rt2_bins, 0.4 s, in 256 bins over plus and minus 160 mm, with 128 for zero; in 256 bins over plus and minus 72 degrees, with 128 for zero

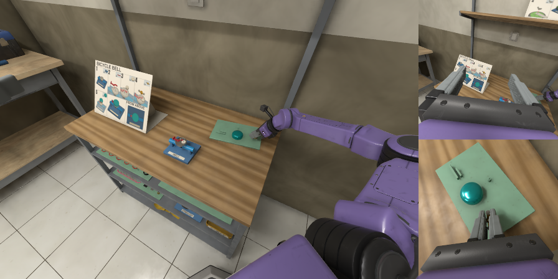R 562 -489 40, 55 21 -81, 37 -93 0, 11. L 518 199 482, 87 -49 -7, -49 -87 -3, 94. Base. Head -25 46. Camera 123 -35 611, 63 -30 -72, -43 -90 0

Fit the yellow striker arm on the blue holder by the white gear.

0 141 179 159 128 128 133 236 128 128 128 128 128 128 0 128 128 128 128 128
